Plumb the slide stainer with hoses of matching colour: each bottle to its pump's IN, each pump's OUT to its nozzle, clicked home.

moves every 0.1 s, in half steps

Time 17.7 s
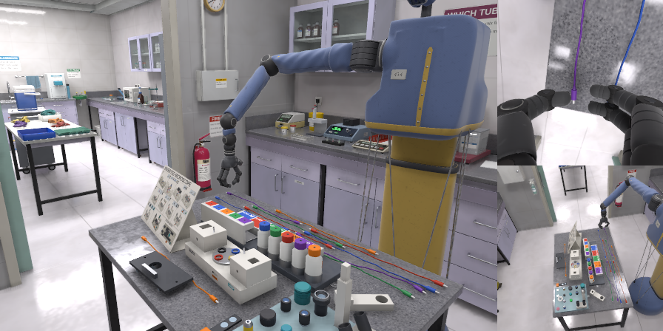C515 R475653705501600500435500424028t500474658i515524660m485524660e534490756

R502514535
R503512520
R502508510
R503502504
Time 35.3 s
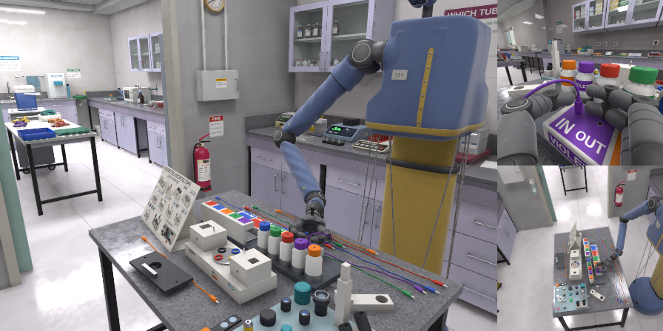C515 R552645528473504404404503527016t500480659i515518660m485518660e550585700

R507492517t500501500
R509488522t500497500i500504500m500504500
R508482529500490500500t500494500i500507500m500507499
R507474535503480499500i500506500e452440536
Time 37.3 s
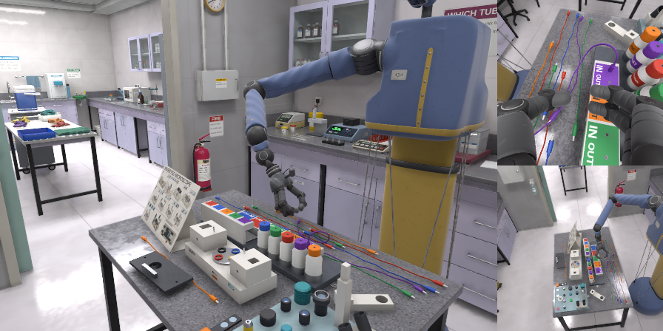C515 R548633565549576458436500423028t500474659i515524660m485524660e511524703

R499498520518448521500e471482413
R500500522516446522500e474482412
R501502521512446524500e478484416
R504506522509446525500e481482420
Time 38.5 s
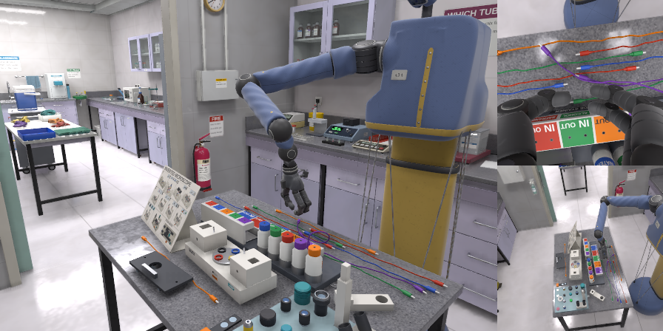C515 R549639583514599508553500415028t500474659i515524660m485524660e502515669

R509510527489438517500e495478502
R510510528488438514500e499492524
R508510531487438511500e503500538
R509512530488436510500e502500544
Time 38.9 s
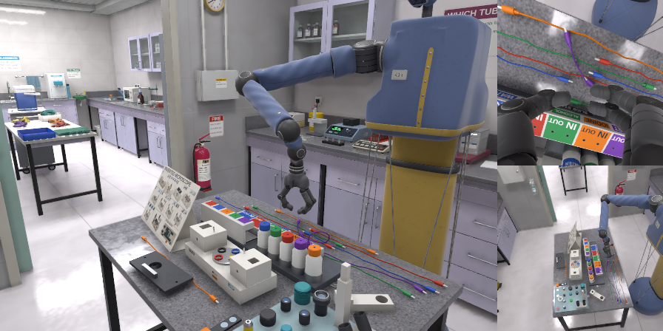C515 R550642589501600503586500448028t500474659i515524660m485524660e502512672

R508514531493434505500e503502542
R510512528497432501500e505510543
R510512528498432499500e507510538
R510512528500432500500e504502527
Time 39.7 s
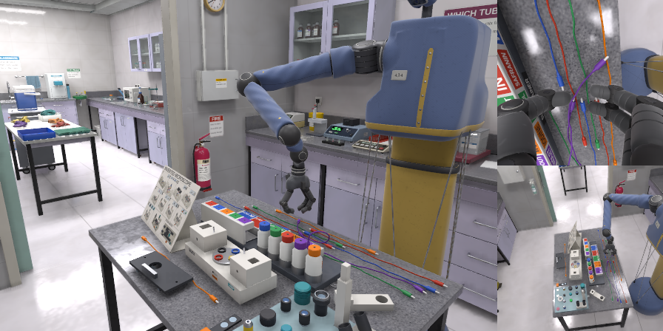C515 R552648601500600500588500547028t500474659i515524660m485524660e503514683

R509508522500432500500
R510508521500432500500e502492514
R510508521500432500500e501490512
R509506518500432500500
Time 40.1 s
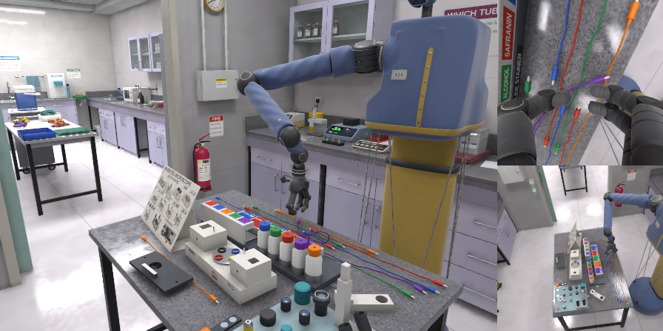C515 R554651605500600500553500584028t500474659i515524660m485524660e503513685

R507506517500432500500
R507504517500432500500
R506504514499432502500
R504502513499430502500e501490507
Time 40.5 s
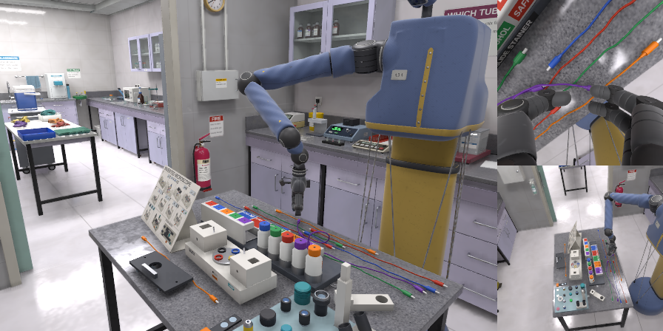C515 R555652609499600500505500600028t500474659i515524660m485524660e504512688

R504502513500430500500
R504502509500432500500
R504504509502432501500
R502502510502432501500
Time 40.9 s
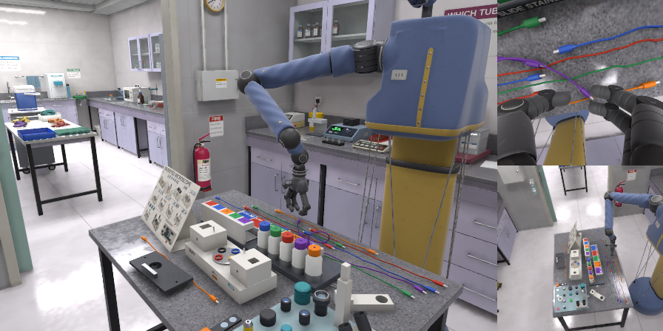C515 R555653611499600500454500589028t500474659i515524660m485524660e503511688

R501502507500432500500e499490506
R502504505500434500500
R503504504500438500500
R502504501500444500500
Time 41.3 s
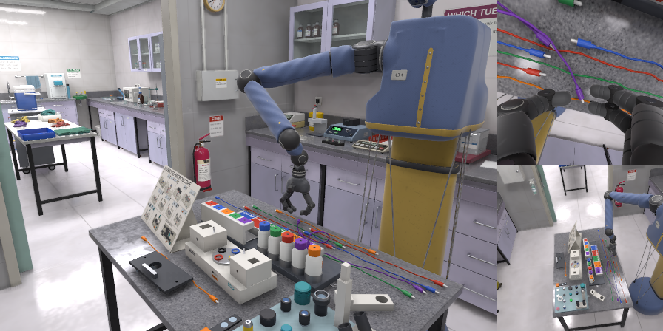C515 R555655612500600500418500557028t500474659i515524660m485524660e503510687

R500508500500464500500
R502510501500484500500
R502506501
R503500499
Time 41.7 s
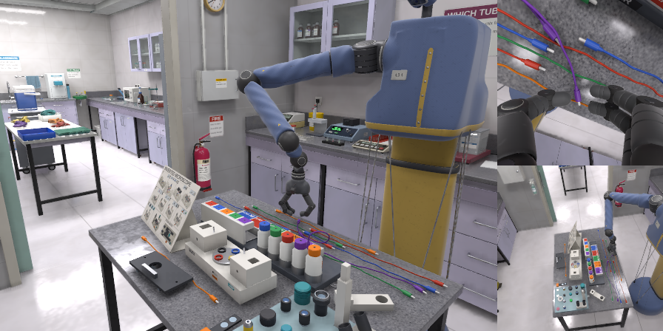C515 R554657612500600500412500547028t500474659i515524660m485524660e503511687

hold
hold
R507506499
R509518500
R509526500500502500500
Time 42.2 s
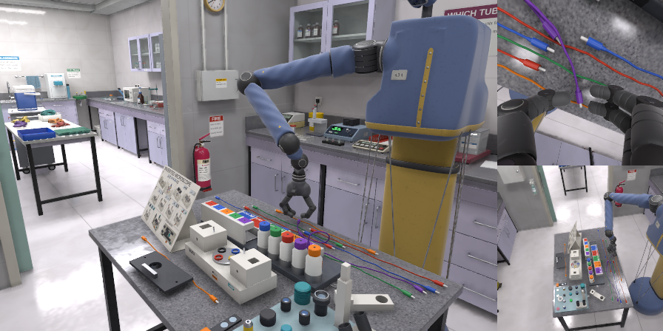C515 R555660612500600500412500547028t500474659i515524660m485524660e503512686

R507528499
R505530498e501512489
R504530500e503514490
R503524499
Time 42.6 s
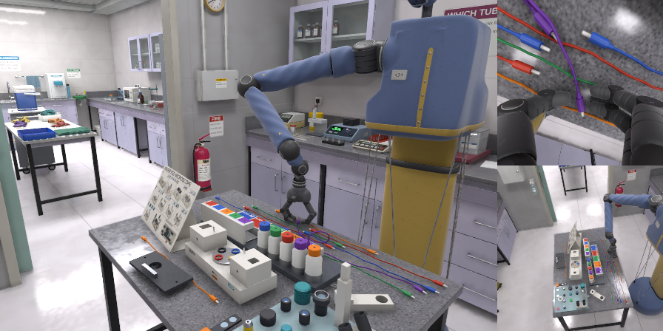C515 R556667612500600500412500548028t500474659i515524660m485524660e504516683

R503516499
R502508501i500500501
hold
Ri500501503
hold
Ri500501504
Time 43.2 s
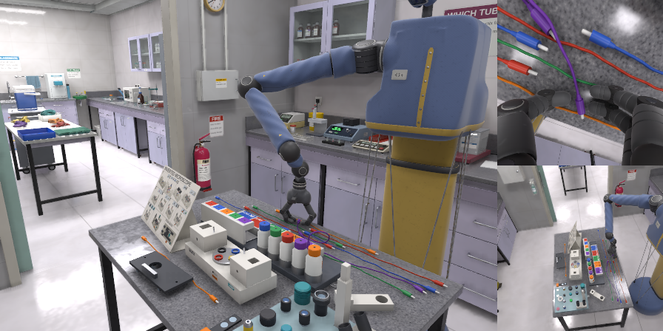C515 R556668612499600500412499548028t500474658i515524658m485524660e504517683

R503504499
R503502499t500504500i500503503m500496500
Rt500505500i500502502m500495500
hold
Rt500503500m500495500
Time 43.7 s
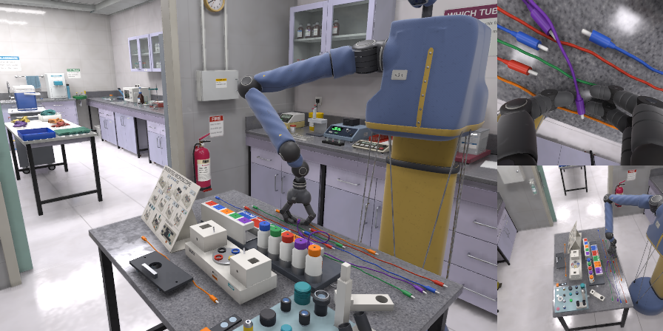C515 R556668612499600500412499548021t500479658i515524658m485520660e504517683

Rt500503500m500495500
Rm500495500
Rt500503500i500502502m500495500
R503502499t500503500m500495500
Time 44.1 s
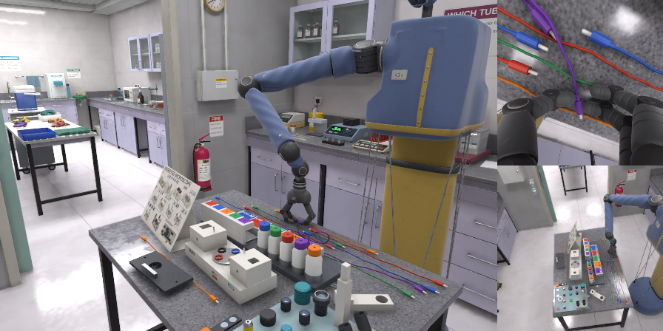C515 R556668612499600500412499548016t500481659i515524658m485515660e504517683

Rt500499500i500501502m500499500
Rt500502498i500498501m500497498
Rt500505497i500496500m500495497
Rt500507496i500495500
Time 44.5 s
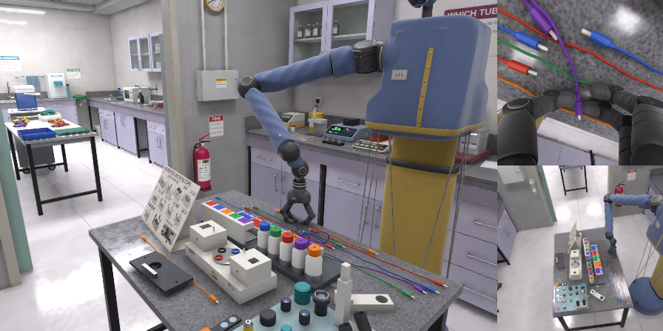C515 R556668612499600500412499548014t500483657i515523657m485513659e504517683

Rm500495498
R505496498
R505492498m500494498
R503486499i500498500
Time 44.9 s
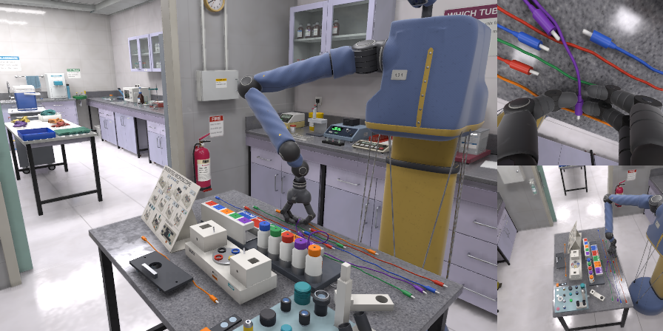C515 R556667612500600500412500548010t500484656i515520658m485514660e504517683

R502478501t500505498i500498500
R502474501m500493497
R503476499
R503480499i500499500
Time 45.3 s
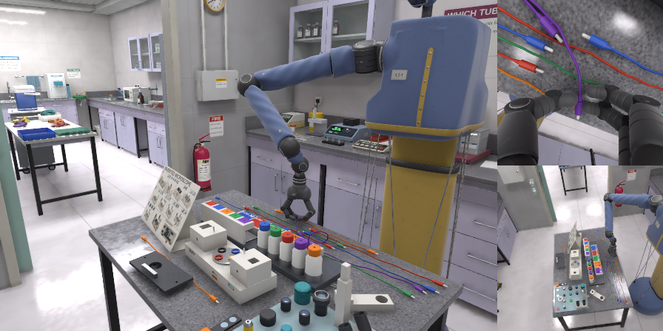C515 R556663612500600500412500548009t500485657i515518658m485514660e504514684

R502484501t500505498i500499500m500492497
hold
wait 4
R503498499
hold
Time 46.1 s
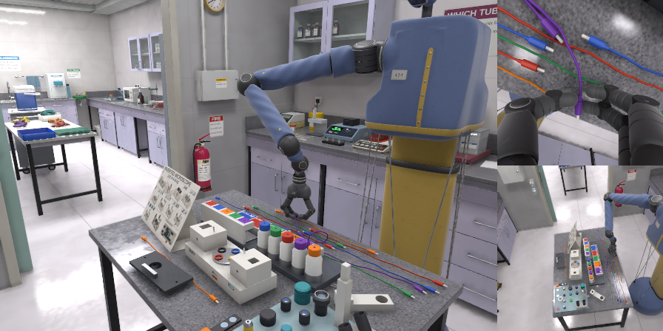C515 R556661612500600500412500548008t500485657i515517658m485514661e503514685

hold
R503488499500506500500
R503476499500516500500
R504472497500534500500
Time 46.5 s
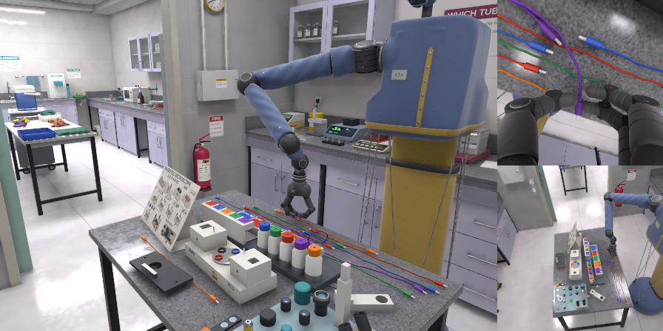C515 R556658612500600500417500555008t500485657i515517658m485514661e503513686

R503476495502550501500e498492504
R502478492502562501500e498494499
R504480488499566502500e499496502
R504482488499568502500
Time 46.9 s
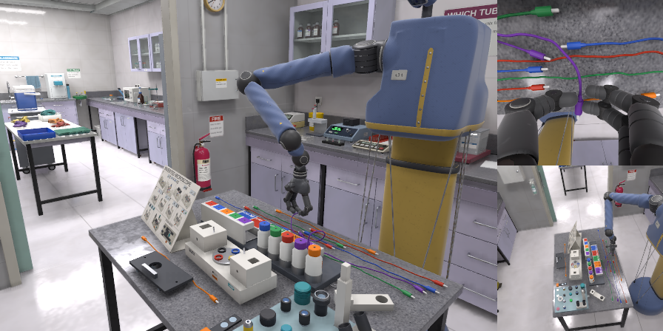C515 R556654610499600500450500587008t500485657i515517658m485514661e503512686

R503482486500568500500
R500482482500568500500
R501484480502568501500
R500482478502568501500e497500489
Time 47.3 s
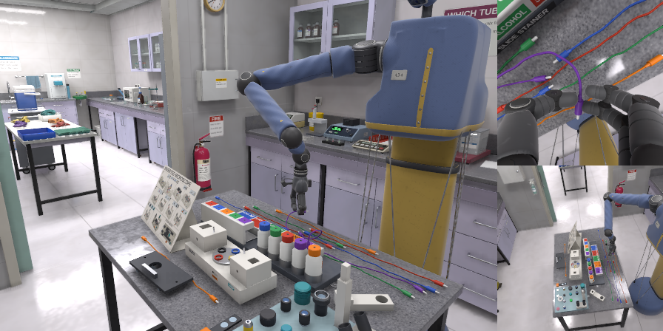C515 R556651606500600501500499600008t500485657i515517658m485514661e503513684

R499482477500568500500e497496492
R498482474499568502500e498500490
R499482472500568500500e498500486
R500482470500568500500e498500483
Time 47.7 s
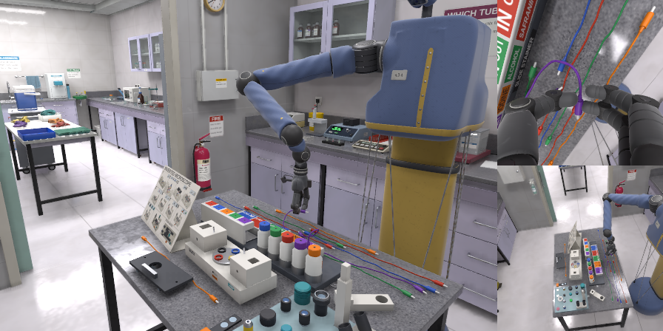C515 R555648600500600500549500587008t500485657i515517658m485514661e503512680

R497480467500570500500e498500481
R497480467500570500500
R498480465502568501500
R499480463502568501500
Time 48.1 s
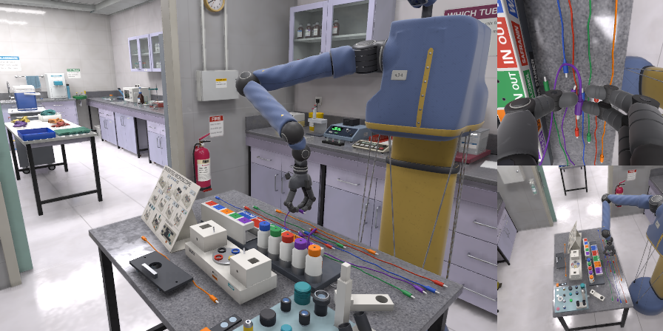C515 R554644593500600501586500551008t500485657i515517658m485513661e502513675

R495478461499568502500
R493478461499568502500e498496478
R496478460500568500500e498494470
R496476455504568500500
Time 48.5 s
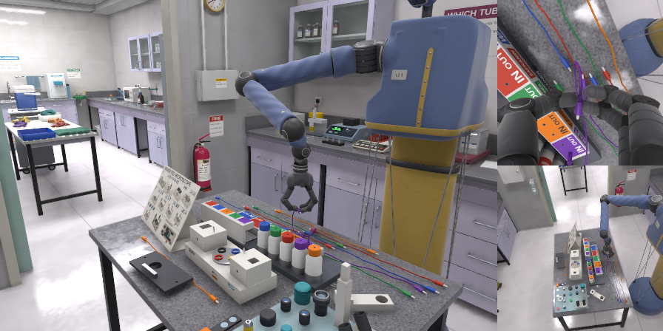C515 R552640584500600501600500502008t500485657i515517658m485513661e502512669

R494476454509566500500
R494478454513564498500e497480433
R496478455516562495500e493450418
R494476456520562492500e496450421
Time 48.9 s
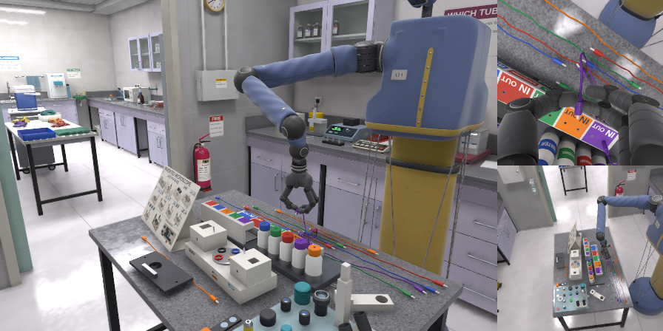C515 R550635574505599510590500456008t500485657i515517658m485513661e501508654

R492476455519562490500e500466439
R491478457516560486500e500468457
R491478457515558483500e500478469
R491480457514556482500e502502488
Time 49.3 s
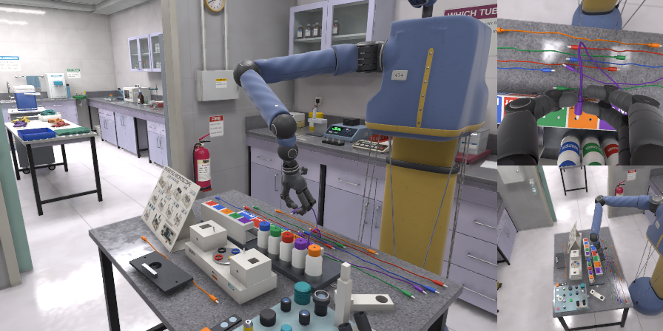C515 R548631565523596517561499421008t500485657i515517658m485513661e501500643

R493480458512556481500e502514501
R492480460510556480500
R493480458507556479500
R493482461504554475500
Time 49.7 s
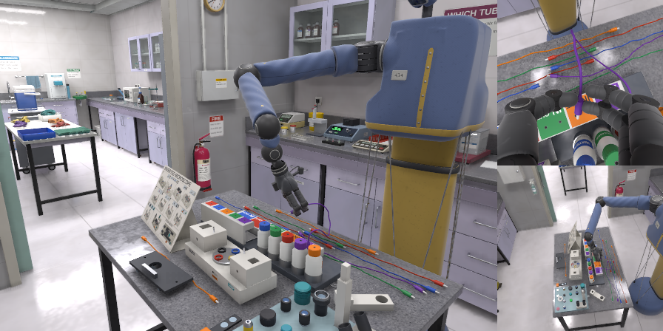C515 R547627555543590509523499403008t500485657i515517658m485513661e501504645

R493482462501552476500
R494484463499552477500
R495484461497552476500
R495484466494550477500
